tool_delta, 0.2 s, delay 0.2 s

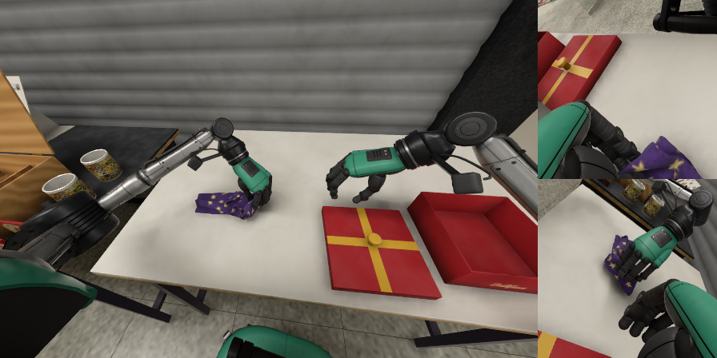R 169 331 269, -12 99 4, -95 -13 28, 34, tips 15 22 124, 21 71 125, 4 71 125, -12 71 122, -28 73 109. L -57 420 324, -2 100 1, -79 -3 61, 5, tips 15 -32 126, 22 -53 126, 4 -53 127, -13 -49 122, -28 -50 109. Base. Head 15 37. Camera 1282, -3 71 71, 100 4 0

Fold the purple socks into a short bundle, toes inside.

R500500500500500500501t500500500i500500500m500500500r500500500l500500500 L517531459522499476495t504462484i497521491m501512494r500502499l500500500 B500500500
